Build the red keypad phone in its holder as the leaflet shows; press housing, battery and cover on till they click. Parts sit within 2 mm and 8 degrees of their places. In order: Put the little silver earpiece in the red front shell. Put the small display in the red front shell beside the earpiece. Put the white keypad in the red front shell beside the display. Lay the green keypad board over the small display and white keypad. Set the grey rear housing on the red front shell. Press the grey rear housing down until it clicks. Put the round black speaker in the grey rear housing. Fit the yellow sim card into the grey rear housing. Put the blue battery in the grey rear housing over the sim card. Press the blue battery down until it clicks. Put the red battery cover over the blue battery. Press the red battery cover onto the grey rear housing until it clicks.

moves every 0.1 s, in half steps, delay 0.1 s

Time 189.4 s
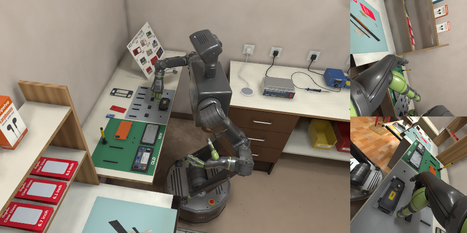C543 R483778588498600500483500401067t515491624i515602625m506544574r490540566l478539560e545743653 L531726440438473574578468554096t515512623i521394624m504394625r487393622l472396602e596771482

R472490487503500528500t499513494i500490497
R455492481501500540500t500512486i500491489
R439494474499500548500t501511485i501488482
R425496472499500550500t501510489i501490486
R411496469497500548500t500505495i500497493
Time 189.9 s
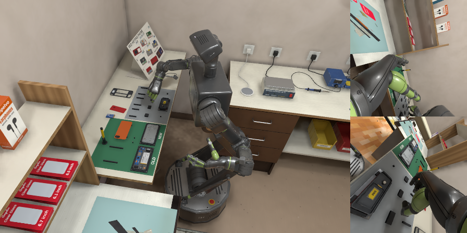C543 R470776584464593501484495401032t516515610i516579612m506544574r490540566l478539560e547749650 L531726440438473574578468554096t515512623i521394624m504394625r487393622l472396602e596771482

R401498467493498538500i501497498e459552465
R393500465491498528500t500502499i500501500
R385500463492498512500t501505499i501497499m500500497r500500497l501500498
R383500463492498494500t500501500m500500499r500500499l501500500e381530453
R385498465495500478500t500502500i500496499m500500498r500500498l500500499e366516442
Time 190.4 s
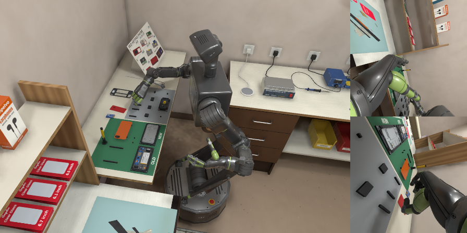C543 R441776574442581495487485402024t516521606i516576608m506544573r490540565l479539559e531761640 L531726440438473574578468554096t515512623i521394624m504394625r487393622l472396602e596771482

R389498465497500466500t500498500i499500500m500500502r500500501l500500501e358496436
R395500469499500456500r500500501
R403502471501500450500
R419506476503500450500
R433512480505500454500
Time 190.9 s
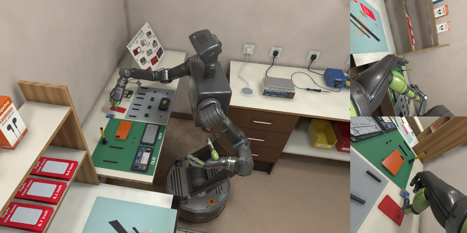C543 R413777565477597494483490402025t516519606i516575607m506544574r490540566l479539559e493758622 L531726440438473574578468554096t515512623i521394624m504394625r487393622l472396602e596771482

R446520484505502460500i500499500
R458528489505502466500
R474532495505502476500
R490528500502502488500
R498520502500500496500
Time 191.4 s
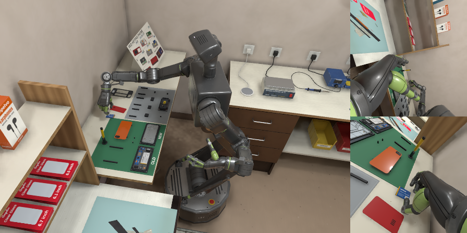C543 R404785561510600498481500402025t516519606i516574607m506544574r490540566l479539559e473744603 L531726440438473574578468554096t515512623i521394624m504394625r487393622l472396602e596771482

R500510502
R500504500
hold
R500500500
R500500502
hold
